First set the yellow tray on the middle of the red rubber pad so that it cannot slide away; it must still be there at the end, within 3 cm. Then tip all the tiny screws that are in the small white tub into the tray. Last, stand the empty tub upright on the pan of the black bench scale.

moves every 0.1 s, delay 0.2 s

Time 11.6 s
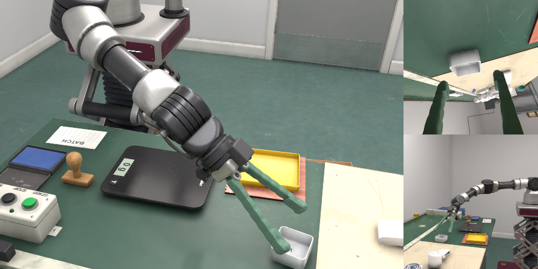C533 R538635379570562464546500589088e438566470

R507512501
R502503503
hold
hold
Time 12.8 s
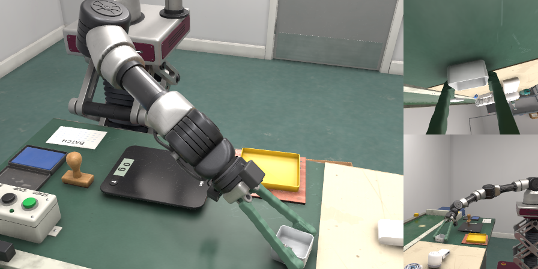C533 R542643376570562463547499588064e448576471

R501473504
R500483504
R500491504
hold
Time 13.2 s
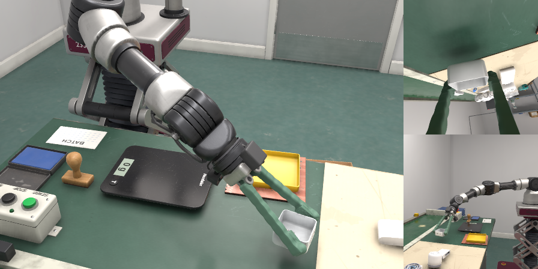C533 R542633376570562463547500588064e446568470

hold
R500496505499499504500
R499495507498498508500
R498494513497496512500e513494502
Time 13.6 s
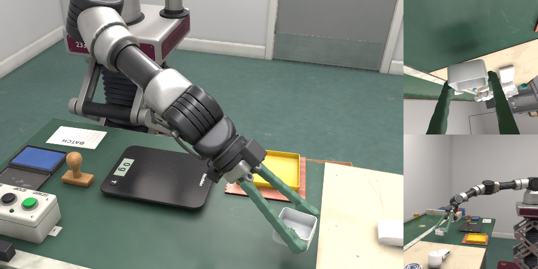C533 R542633376569562464546500589064e445567470

R496495521496495516500e508486501
R494495530495495518500
R493495539495495519500
R492495544496494519500
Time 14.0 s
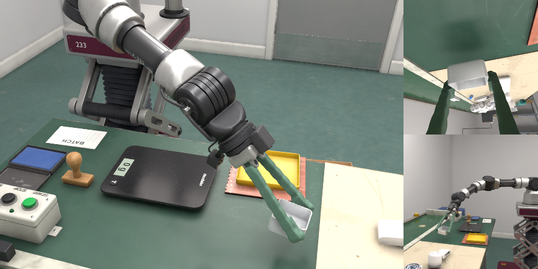C533 R540632382559572464540513591064e446559470

R491497548496494519500
R491498549496495518500
R492498550497495519500e521470513
R493498550497494519500
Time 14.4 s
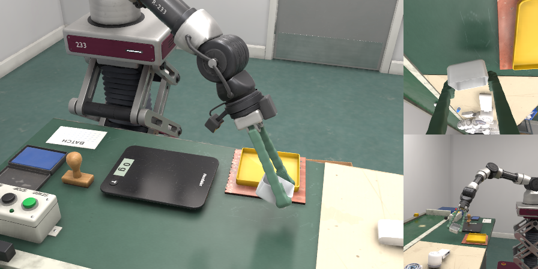C533 R536631400541583463526528592064e449533474

R493500547496495519500
R494500544496495519500
R495500538496495519500
R496502528496495519500
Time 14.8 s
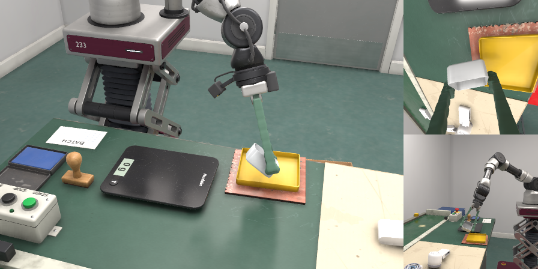C533 R532630420521589460510539592064e462514484

R498503520496494518500
R500503511497494518500
R500504504496495518500
R501505501496495518500
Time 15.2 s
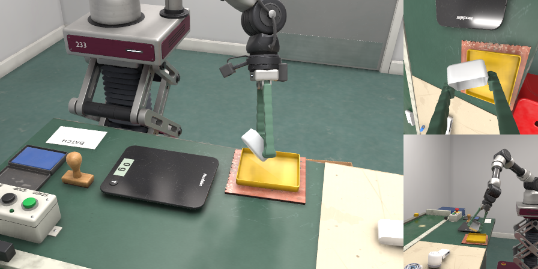C533 R531631431501589455490545589064e474510491

R501504502495495518500
R501503502495495517500
R501503501495494517500
R502504500496494518500e521531500
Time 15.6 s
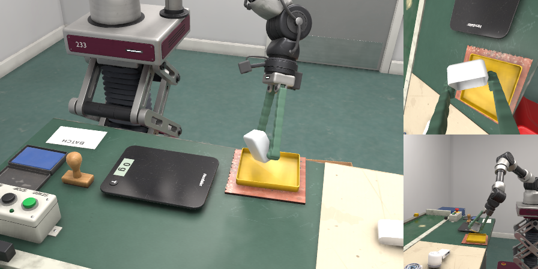C533 R531633431481584450471544585064e486517494

R502504500495494518500e521533500
R502504501495495517500
R502503502495495517500
R502504501495494517500
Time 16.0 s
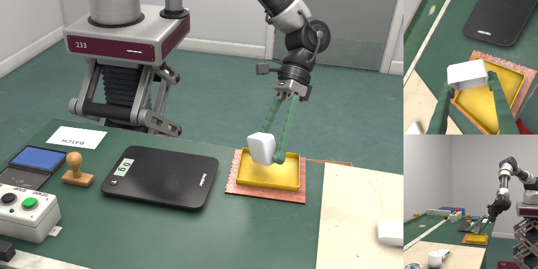C533 R532635430465574442452539579064e496526497

R502504501495494517500
R502503501495495518500
R502501502495495517500
R502501502496494516500
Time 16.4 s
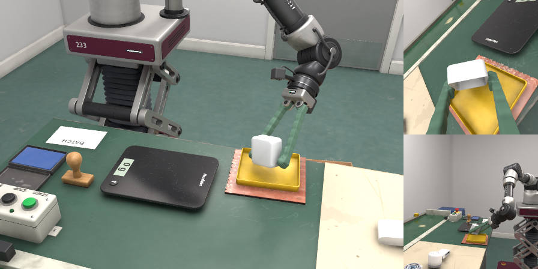C533 R532637430452559434437529572064e507537502

R502501501496495514500
R502500501496495514500
R502499502496495514500
R502499502496496514500
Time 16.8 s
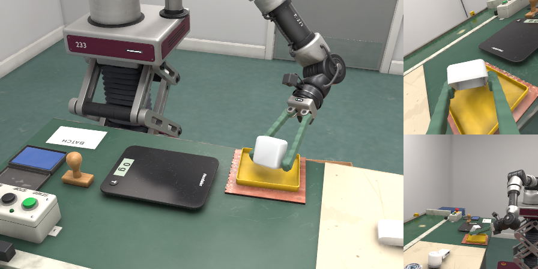C533 R533638430446543428426517565064e514548507

R502498501497496513500
R502498501497496512500
R502498502497497509500
hold
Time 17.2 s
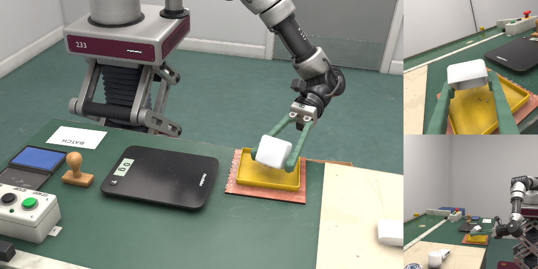C533 R534637430443528422420504560064e518557512

hold
hold
hold
hold
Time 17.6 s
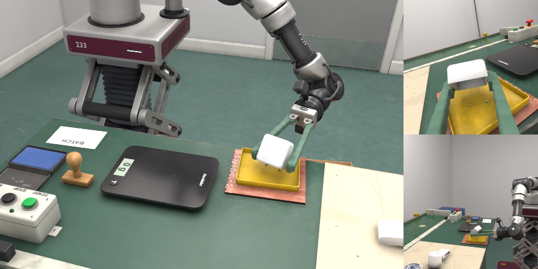C533 R534637431443523421419501558064e520561514

hold
R499499501
R498500501
R498500501500500501500
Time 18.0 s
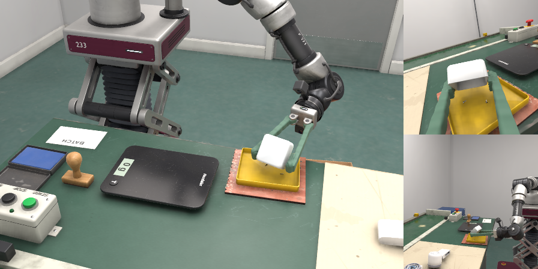C533 R534637431444523421419501558064e520560514

hold
R500499501
hold
R500499501
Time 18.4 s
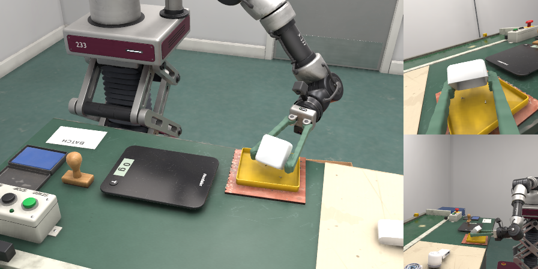C533 R534637431443522421419500558064e520561514

hold
hold
hold
hold
